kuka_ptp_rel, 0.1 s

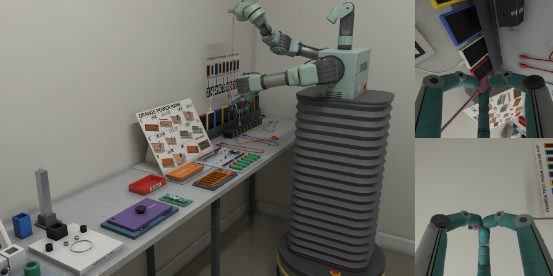R joints 103 -24 -53 62 44 -165 -26, 578 36 704, 77 -64 7, 36 35 -86, 2, tips 0 -13 136, 8 2 133, -5 4 127. L joints 77 8 -92 99 77 -131 153, 596 22 195, 71 25 -65, -62 -22 -76, 21, tips 0 19 133, 16 -10 133, -16 -10 132. Torso joints 386. Base. Camera -454 1933 679, 51 -81 -29, -84 -54 0

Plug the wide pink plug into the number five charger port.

R: GRIP(0.0)
L: PTP_REL {A1 0.01, A2 0.00, A3 0.02, A4 -0.05, A5 -0.03, A6 0.05, A7 -0.08}
L: GRIP(20.2)
L: SET_thumb({thumb_x 0.0, thumb_y -2.1, thumb_z -0.1})
L: SET_index({index_x -2.2, index_y 0.9, index_z -0.4})
L: SET_middle({middle_x 1.5, middle_y 1.2, middle_z -0.7})
